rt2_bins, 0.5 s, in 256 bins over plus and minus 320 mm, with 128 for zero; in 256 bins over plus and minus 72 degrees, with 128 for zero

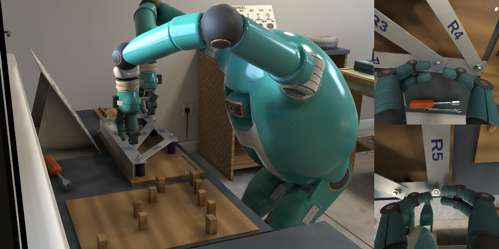R 377 -203 58, 0 0 -100, -1 -100 0, 16, tips 0 -18 130, 12 17 131, -12 14 130. L 519 79 70, -1 -1 -100, -3 100 -1, 20, tips 0 19 129, 12 -18 130, -12 -17 131. Base. Camera 830 1262 504, -36 -88 -30, -93 37 1

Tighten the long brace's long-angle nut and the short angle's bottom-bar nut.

0 132 129 128 128 128 166 222 128 128 128 128 128 128 128 128 128 128 129 127 128 128 120 216 128 128 128 128 128 128 128 128 128 128 128 128
